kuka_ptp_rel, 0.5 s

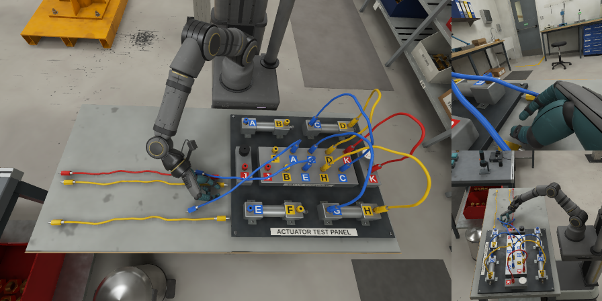R joints 38 48 11 81 67 62 -52, 578 -69 846, -2 84 -54, 100 3 0, 5, tips 14 27 104, 13 52 105, 5 36 60. Torso joints 429. Base. Camera 755 -71 1482, -45 4 -89, -1 100 5

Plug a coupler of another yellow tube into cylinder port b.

PTP_REL {A1 1.17, A2 1.77, A3 -1.18, A4 -5.13, A5 -1.91, A6 3.42, A7 2.64}
GRIP(12.0)
SET_middle({middle_x 0.1, middle_y 1.0, middle_z 1.6})
